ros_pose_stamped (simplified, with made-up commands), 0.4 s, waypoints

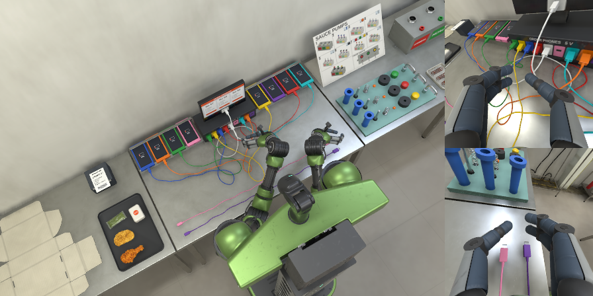R 374 -500 856, -11 -85 -52, -96 -4 28, 20, tips 0 -19 146, 12 18 146, -12 18 147. L 568 -92 893, 65 58 -50, 45 -82 -36, 20, tips 0 19 145, 12 -18 146, -12 -18 147. Base. Camera -215 277 2608, 42 -13 -90, -47 -88 -10
right_pose: {position: {x: 0.3736, y: -0.4996, z: 0.8564}, orientation: {x: 0.675, y: -0.552, z: 0.258, w: 0.416}}
right_gripper: {position: 0.0204}
right_thumb: {thumb_x: 0.0000, thumb_y: -0.0194, thumb_z: 0.1458}
right_index: {index_x: 0.0115, index_y: 0.0182, index_z: 0.1465}
right_middle: {middle_x: -0.0115, middle_y: 0.0181, middle_z: 0.1469}
left_pose: {position: {x: 0.5683, y: -0.0920, z: 0.8926}, orientation: {x: -0.856, y: -0.129, z: -0.419, w: 0.273}}
left_gripper: {position: 0.0198}
left_thumb: {thumb_x: 0.0000, thumb_y: 0.0189, thumb_z: 0.1452}
left_index: {index_x: 0.0115, index_y: -0.0181, index_z: 0.1464}
left_middle: {middle_x: -0.0115, middle_y: -0.0179, middle_z: 0.1468}
base: {forward: 0.0000, left: 0.0000, turn_left: 0.000}

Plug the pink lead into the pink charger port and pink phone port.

right_pose: {position: {x: 0.3946, y: -0.4431, z: 0.8060}, orientation: {x: 0.647, y: -0.585, z: 0.235, w: 0.430}}
right_gripper: {position: 0.0201}
right_thumb: {thumb_x: 0.0000, thumb_y: -0.0195, thumb_z: 0.1457}
right_index: {index_x: 0.0115, index_y: 0.0183, index_z: 0.1464}
right_middle: {middle_x: -0.0115, middle_y: 0.0182, middle_z: 0.1469}
left_pose: {position: {x: 0.5212, y: 0.0118, z: 0.8918}, orientation: {x: -0.829, y: -0.244, z: -0.384, w: 0.325}}
left_gripper: {position: 0.0200}
left_thumb: {thumb_x: 0.0000, thumb_y: 0.0190, thumb_z: 0.1451}
left_index: {index_x: 0.0115, index_y: -0.0180, index_z: 0.1464}
left_middle: {middle_x: -0.0115, middle_y: -0.0183, middle_z: 0.1469}
base: {forward: 0.0001, left: 0.0000, turn_left: 0.000}
